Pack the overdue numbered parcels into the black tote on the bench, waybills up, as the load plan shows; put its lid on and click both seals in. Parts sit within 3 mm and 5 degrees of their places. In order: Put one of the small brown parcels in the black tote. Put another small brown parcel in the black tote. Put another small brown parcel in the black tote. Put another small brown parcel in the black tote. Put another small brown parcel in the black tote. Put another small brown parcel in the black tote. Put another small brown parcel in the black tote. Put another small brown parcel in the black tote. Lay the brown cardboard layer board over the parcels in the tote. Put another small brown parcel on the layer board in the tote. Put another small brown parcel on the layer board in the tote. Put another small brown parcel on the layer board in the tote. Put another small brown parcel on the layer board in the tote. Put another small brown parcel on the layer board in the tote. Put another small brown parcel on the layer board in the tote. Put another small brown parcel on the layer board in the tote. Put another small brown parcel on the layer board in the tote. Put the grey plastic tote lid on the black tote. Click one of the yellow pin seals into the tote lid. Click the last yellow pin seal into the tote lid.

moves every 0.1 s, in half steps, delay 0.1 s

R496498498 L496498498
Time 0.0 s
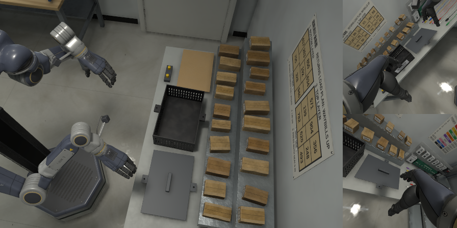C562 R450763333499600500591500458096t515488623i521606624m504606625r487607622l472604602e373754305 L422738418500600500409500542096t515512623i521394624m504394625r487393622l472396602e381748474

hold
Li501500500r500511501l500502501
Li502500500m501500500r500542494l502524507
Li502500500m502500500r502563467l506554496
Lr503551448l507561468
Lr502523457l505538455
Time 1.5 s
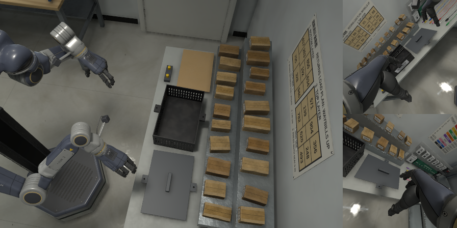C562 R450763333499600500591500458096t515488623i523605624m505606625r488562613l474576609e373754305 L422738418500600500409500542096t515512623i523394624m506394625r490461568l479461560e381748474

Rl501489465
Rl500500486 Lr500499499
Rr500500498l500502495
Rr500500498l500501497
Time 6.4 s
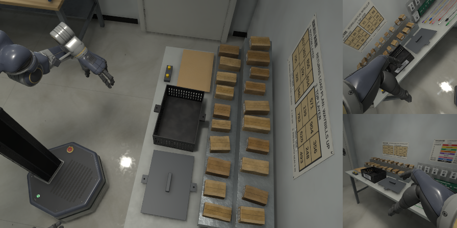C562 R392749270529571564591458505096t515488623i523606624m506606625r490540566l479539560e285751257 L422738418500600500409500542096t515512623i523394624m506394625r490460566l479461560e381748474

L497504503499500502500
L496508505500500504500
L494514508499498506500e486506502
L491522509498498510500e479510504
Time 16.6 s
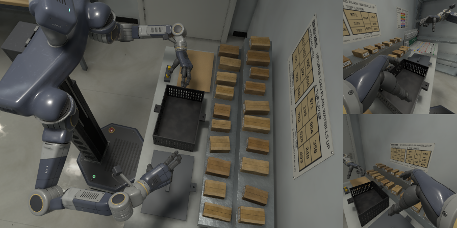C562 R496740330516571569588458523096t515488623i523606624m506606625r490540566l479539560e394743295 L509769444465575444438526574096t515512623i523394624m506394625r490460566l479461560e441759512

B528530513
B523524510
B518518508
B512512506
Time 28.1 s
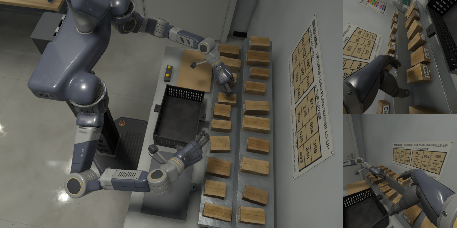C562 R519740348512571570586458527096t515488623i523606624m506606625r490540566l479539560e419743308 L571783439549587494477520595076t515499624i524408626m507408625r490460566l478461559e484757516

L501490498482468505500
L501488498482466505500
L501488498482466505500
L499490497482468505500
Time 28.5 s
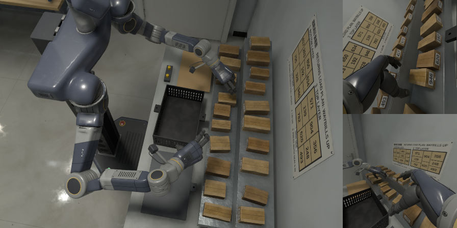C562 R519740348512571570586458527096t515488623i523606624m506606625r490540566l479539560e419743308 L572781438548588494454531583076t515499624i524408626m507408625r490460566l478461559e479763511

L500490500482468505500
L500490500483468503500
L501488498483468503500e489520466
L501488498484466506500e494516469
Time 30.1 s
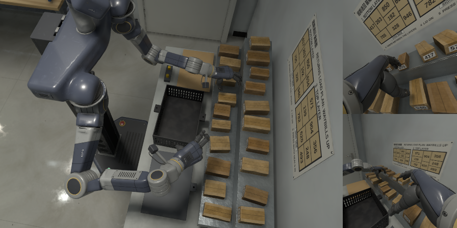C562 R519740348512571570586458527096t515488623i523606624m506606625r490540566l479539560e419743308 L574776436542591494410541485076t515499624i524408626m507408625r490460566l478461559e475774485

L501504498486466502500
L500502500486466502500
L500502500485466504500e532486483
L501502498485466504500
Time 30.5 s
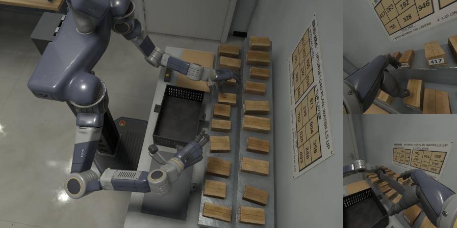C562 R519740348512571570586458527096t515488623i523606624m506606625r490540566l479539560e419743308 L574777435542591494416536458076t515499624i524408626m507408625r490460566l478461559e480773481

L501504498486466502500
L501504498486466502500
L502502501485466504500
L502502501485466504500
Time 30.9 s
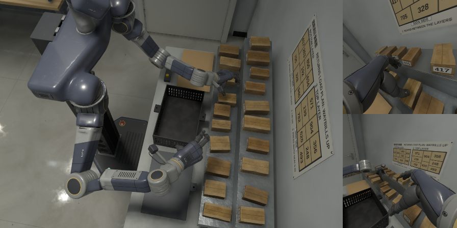C562 R519740348512571570586458527096t515488623i523606624m506606625r490540566l479539560e419743308 L575778435541591495430528435076t515499624i524408626m507408625r490460566l478461559e486769476

L500504500486466502500
L500504500486466502500
L501502498485466504500
L501502498485468504500
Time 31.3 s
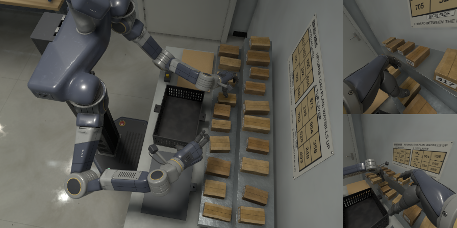C562 R519740348512571570586458527096t515488623i523606624m506606625r490540566l479539560e419743308 L575779434540591495449518416076t515499624i524408626m507408625r490460566l478461559e491766469

L500504500486468502500
L502504501486466502500
L504508500488468503500
L507514499488472503500
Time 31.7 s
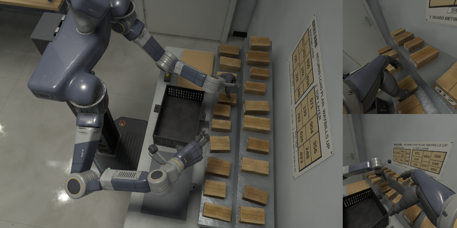C562 R519740348512571570586458527096t515488623i523606624m506606625r490540566l479539560e419743308 L576780434539592495472507404076t515499624i524408626m507408625r490460566l478461559e495762463

L512524499490478502500
L516530498493484501500
L513524499495490502500
L506512501497494501500
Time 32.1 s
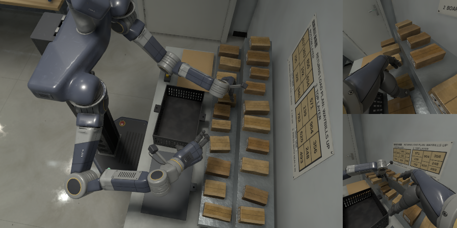C562 R519740348512571570586458527096t515488623i523606624m506606625r490540566l479539560e419743308 L579785433538592495487501401076t515499624i524408626m507408625r490460566l478461559e498758458

hold
L499500502
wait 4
L498498504
hold
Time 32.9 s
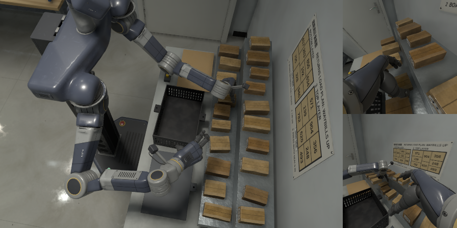C562 R519740348512570570586458527096t515488623i523606624m506606625r490540566l479539560e419743308 L580786433538592496488500401076t515499624i524408626m507408625r490460566l478461559e498757457

hold
hold
L503526503
L507552503498502499500
L510556502
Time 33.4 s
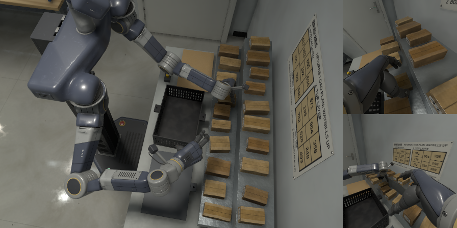C562 R519740348512571570586458527096t515488623i523606624m506606625r490540566l479539560e419743308 L581790433538592495488500401076t515499624i524408626m507408625r490460566l478461559e498757457

L508544501
L504530502
L501516503
L499508502
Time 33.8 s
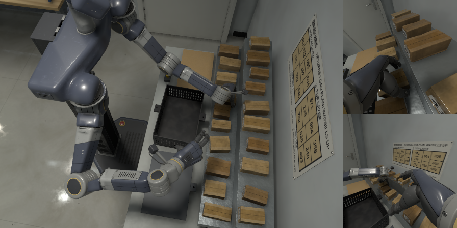C562 R519740348512571570586458527096t515488623i523606624m506606625r490540566l479539560e419743308 L583799433539592495488499401076t515499624i524408626m507408625r490460566l478461559e497758456

L499504502
hold
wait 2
Lt500491500i500507500m500508500
Lt500487500i500511500m500512500
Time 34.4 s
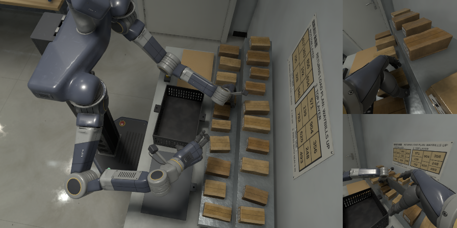C562 R519740348512571570586458527096t515488623i523606624m506606625r490540566l479539560e419743308 L583800433538592495488499401076t515499624i524408626m507408625r490460566l478461559e497758456

Lt500488500i500511500m500512500
Lt500496500i500509500m500505500
Lt500498500i500499500m500501500
Lt500492500i500501500m500503499r500500498l501499499
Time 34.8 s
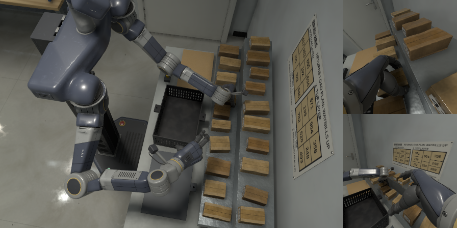C562 R519740348512571570586458527096t515488623i523606624m506606625r490540566l479539560e419743308 L583800433539592495488499401057t515490624i524418626m507418626r490460566l478461559e497758456

Lt501485499i500503500m500505499r500500497l501499497
Lt501485498i499506499m500507498r500500497
Lt501485498i499507499m500509498r500500497l501500497
Li499508499r500500497
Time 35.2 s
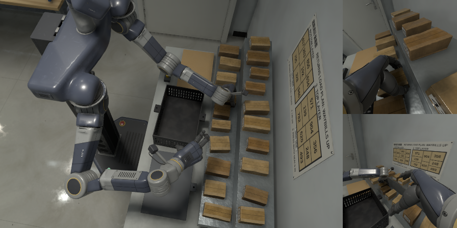C562 R519740348512570570586458527096t515488623i523606624m506606625r490540566l479539560e419743308 L583800433538592495488499401056t516488624i524417626m507418625r490460563l479460557e497758456

Lt500485499r500500497l500500498
Lr500500497l500500498
hold
R498498504499500497500t500505501i500493501m500495500 L497490503r500499497l500499498
R499498506498498495500 L495476502
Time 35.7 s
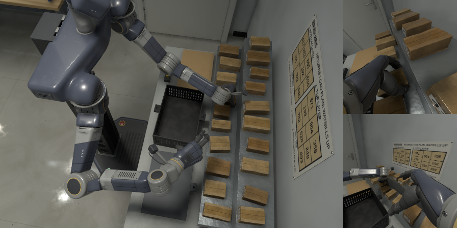C562 R519740348512571570586458527096t515488623i523606624m506606625r490540566l479539560e419743308 L583800433539592495488499401055t515489624i523418625m507418625r490460559l479460554e497758456

R500498511498496490500t500505501m500495500 L488456503498502499500
R500498515497494488500t500505501m500499500 L477438503494504499500r499499499l500499499e497510521
R501498518497492483500t500502500m500498500 L471434500487508499500
R502498521497490481500 L473444497479512497500
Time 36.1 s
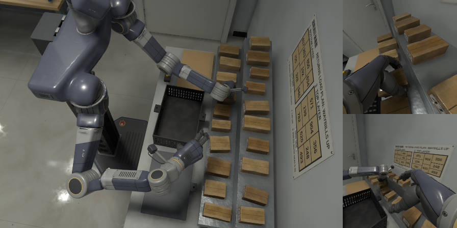C562 R520740349515571569583453530091t515494624i523598625m506601625r490540566l479539560e420745309 L580792433539592492486497401055t515489625i523418625m507418625r490459557l478459552e497759458

R504498521496490479500 L475458493474516499500m499508499r500499499l500499499
R505500524495490476500 L478466490470520498500
R505500524494488473500 L482470487469520497500
R504498526494488473500e516518514 L481470489468520499500
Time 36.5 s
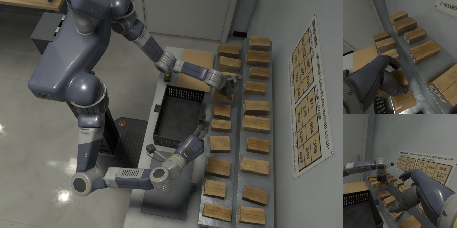C562 R521740353521570569572441537089t515495624i523598625m506600625r490540566l479539560e422750312 L575782430538588471474480406055t515489624i523418625m506418625r490458556l478458551e492764463

R504498526494488473500e515514511 L482470487468520499500
R504498526494488473500 L482472487469520497500
R505500524494488473500 L482472487469520497500
R505500524496488474500 L481472489468520499500
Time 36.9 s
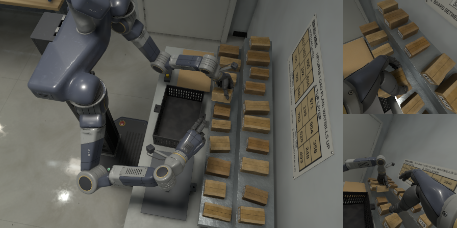C562 R523740358529567568554430546089t515495624i523598625m506600625r490540566l479539560e425754315 L571775425533577445460459418055t515489624i523418625m506418626r490458556l478458551e488768467

R505498524496488474500 L482472487468520499500
R505498524494488473500 L482472487469520497500
R505500524494488473500 L482474486469520497500
R504500526494488473500e518508508 L482474486469520497500
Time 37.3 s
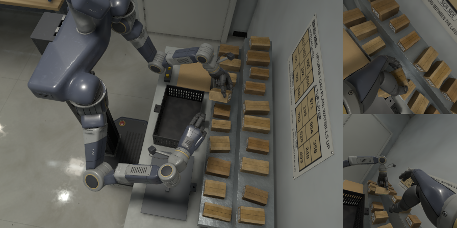C562 R525740363536563569535423553089t515495624i523598625m506600625r490540566l479539560e430758319 L567769421525560424448442437055t514489624i523418625m506418626r490458556l478458551e484771469

R505498524494490473500e519504506 L482474486468520499500
R503498523496488474500 L482472486468520499500
R503500523496488474500 L482472486469520497500
R505500524494488475500 L482474486469520497500
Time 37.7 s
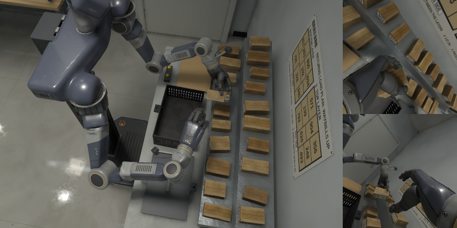C562 R526740368542558570514420558089t515495624i523598625m506600625r490540566l479539560e434760321 L563762417513540409439431461055t514489624i523418625m506418626r490458556l478458551e480772471

R505500524494488475500 L481474483468520499500
R505500524494488473500 L481476483468520499500
R505500524494488473500 L483474484469520497500
R505500522496488474500e523496502 L483474484469520497500
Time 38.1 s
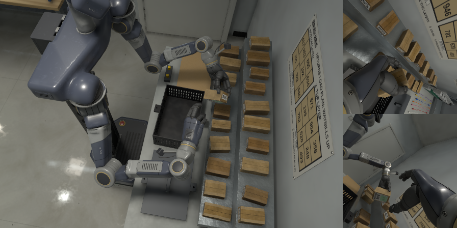C562 R528740373546552572493421561089t515495624i523598625m506600625r490540566l479539560e439761323 L559756413499517401434426488055t514488624i523418625m506418626r490458556l478458551e478773471

R505500522496488474500e524496500 L481474483469520497500t503485498r500499500
R505500524494488473500e525496503 L480474480468522499500
R505500524494488473500e527496503 L482474481468522499500
R505498524494488473500 L483474479469520497500
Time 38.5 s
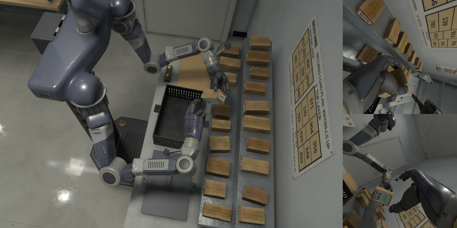C562 R529740378549545575472427562089t515495624i523598625m506600625r490540566l479539560e444761324 L555750408484493402433428516055t515488624i523418625m506418626r490457556l478458551e477774471

R505500522494490473500 L483474479469520497500
R505500524494488473500 L482472481468520499500
R505500522495488476500 L480472480468520499500
R504500521495490476500 L483474479470518498500
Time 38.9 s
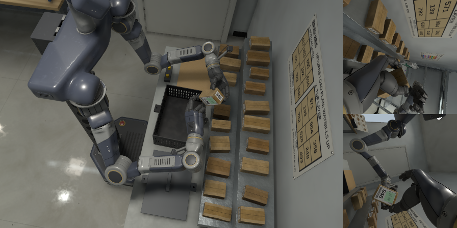C562 R531740383551538578452437562089t515495624i523598625m506600625r490540566l479539560e449760325 L551743404468471410436437543055t516488624i523418625m506418625r490457556l478458551e478774470

R503500517497492481500 L487480485478514499500
R502498510498496490500 L490490493487508499500
R498498504498498495500 L496496498t500485499
R497498503 L497498501
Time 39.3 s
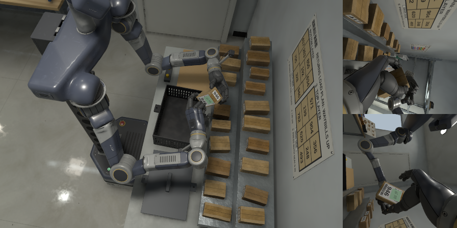C562 R532740386551533580441446560089t515495624i523598625m506600625r490540566l479539560e453759326 L548739401459457420440446559055t516488624i523418625m506418625r490457556l478458551e479773468

R497500503500500500500
hold
hold
R518512528502500501500t500509500i501491500m500492500e520494505 L497498501
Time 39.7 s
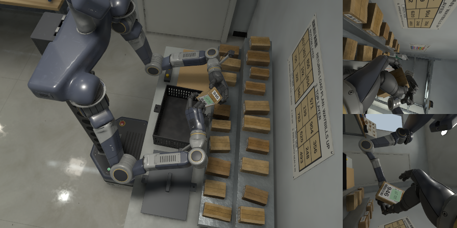C562 R532740386551532580440446560089t515495624i523598625m506600625r490540566l479539560e453759326 L548739401459457420440446560055t514489624i523418625m506418625r490457556l478458551e479773468

R535522553501498503500t500513500i501488500m500488500e536494514 Lt502486499i500506500
R531520549t500512500i500488500m500488500e531496514 Lt502487499
R516510529t500512500i500488500m500488500 Lm500507499
Rt500506500i500494500m500488500
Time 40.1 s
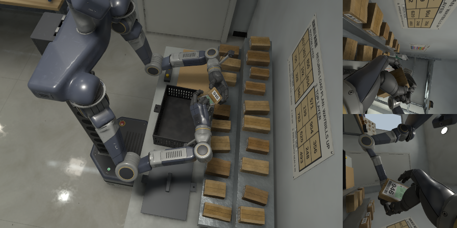C562 R538743394549533581440445559066t515506624i524587625m506589625r490540566l479539560e458758328 L548739401459457420440446560055t515489624i523418625m506418625r490457556l478458551e479773467

R497498501t500505500i500495500m500495500 Lt501488499
Rt500502500i500499500m500500499
Rt500507500i499497500m500499499r500500498l500500499
Rt500511499i499495499m500496499r500500497l500500497
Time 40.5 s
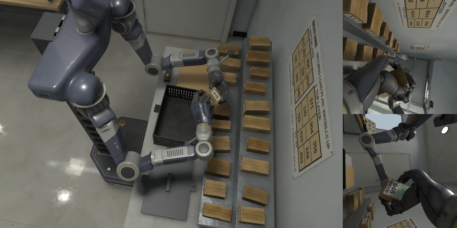C562 R538744395550533581440445559058t515510624i524583626m506583625r490540566l479539560e459758329 L548738401459457420440446560056t515489624i524418626m506418625r490457556l478458551e479773468

Rt500512499i499494499m500494499r500500497
Ri500493499m500493499r500500497l501500497
Rt501511499r500500497
Rr500500497l501501498
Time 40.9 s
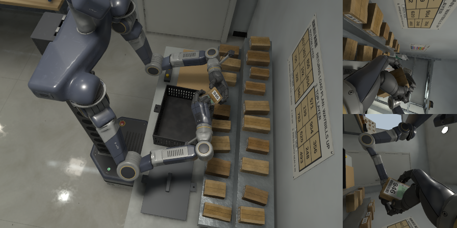C562 R538744395550533580440445559056t515511624i524582625m506583625r490540563l479539556e459758329 L548739401459457420440446560056t515489624i524418626m506418625r490457556l478458551e479773468

Rt501512499i499493500r500500497l500500498
Lt501491499i500504500m500505499
Rr500501497l500500498 Lt500497500i500501500m500502500
Lt500501500i500499500m500499500
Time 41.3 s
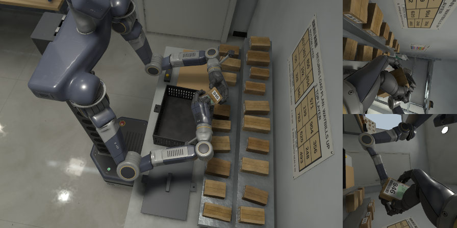C562 R538744395550533580440445559056t515511624i524582625m506582625r490540560l479540554e459758329 L548739401459457420440446560056t515489624i524418626m506418625r490457556l478458551e479773468

Lt500502500i500498500m500498500
Rr500501498l500501498 Lt500503500i500497500m500497500
Lt500504500i500496500m500496500
Lt500509500i500491500m500491500r500502503l501502503
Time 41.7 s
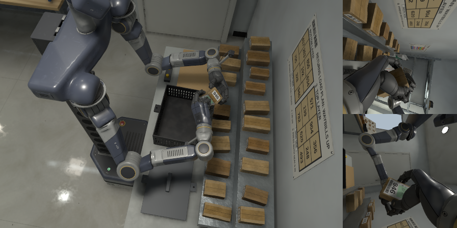C562 R538744395550533580440445559056t516511624i524582625m506582625r490541557l478541552e459758329 L548738401459457420440446560062t515491624i524415626m506415626r490457556l478458551e479773468

Rt500512499r499502499l500501500 Li500493500m500493500r500503504l501503504
Lr500502506l500501504
Ll500501502
L500500504l500500502
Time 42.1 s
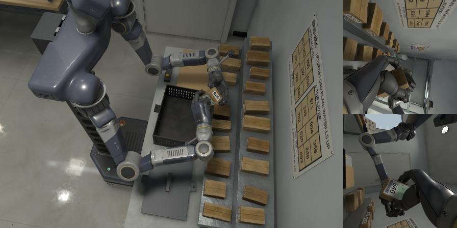C562 R538744395550533580440445559056t516511624i524582625m506582625r490543556l478542551e459758329 L548738401459457420440446560077t514499624i524407626m506407626r490460561l478460555e479773467

L511504520r500500502
L524510539r500500502l500500502
R496498500 L536514556r500500502
R492500499499502502500 L542516563501500498500r500500502l500500502
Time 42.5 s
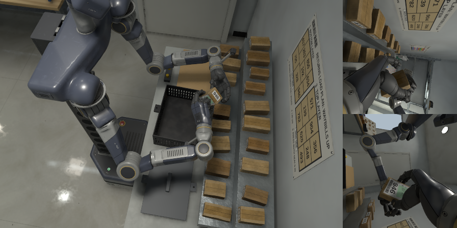C562 R538744395550533580440445559056t516511624i524582625m506582625r490543556l478542551e459758329 L552740406459457420440446560078t514500624i524407626m506407626r490460564l478460557e481772468

R481510498492504512500 L533510554509500489500
R470520500486508522500 L518504539518498480500r500500501l501500501
R463524499481510527500 L507500527523496473500l501500501
R463526499481510529500 L504498526524496471500
